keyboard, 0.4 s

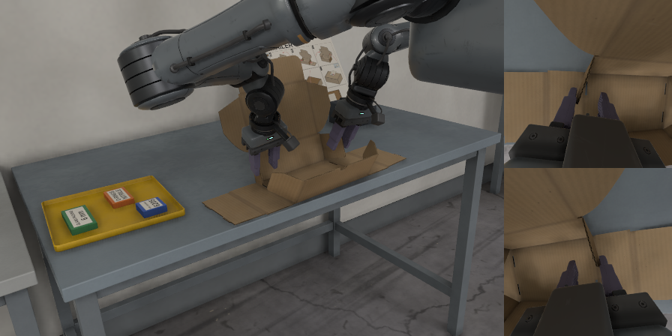R 205 417 1183, -34 92 22, 79 15 60, 40. L 3 418 1055, -5 92 40, 89 -14 44, 40. Base. Camera 1264, -2 37 93, 100 6 0

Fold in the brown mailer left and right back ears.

R> d21 r2 w19 i2 q21 L> a26 r2 s10 i1 e20 j2
